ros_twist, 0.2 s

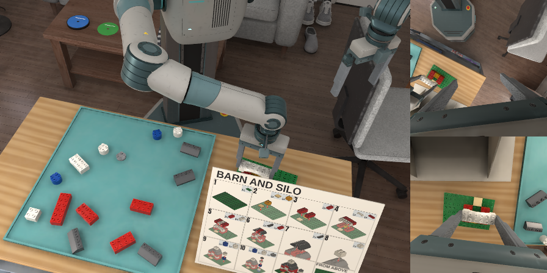R 639 24 81, -1 0 -100, -58 -81 1, 95. L 549 331 287, 0 0 -100, -15 99 0, 128. Base. Camera 1213 -349 1064, -58 20 -79, 26 96 6

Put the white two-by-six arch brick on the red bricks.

right_twist: {linear: {x: 0.007, y: 0.007, z: -0.065}, angular: {x: 0.00, y: 0.00, z: 0.00}}
right_gripper: {position: 0.085}
left_twist: {linear: {x: 0.000, y: 0.000, z: 0.000}, angular: {x: 0.00, y: 0.00, z: 0.00}}
left_gripper: {position: 0.128}
cmd_vel: {linear: {x: 0.000, y: 0.000}, angular: {z: 0.00}}
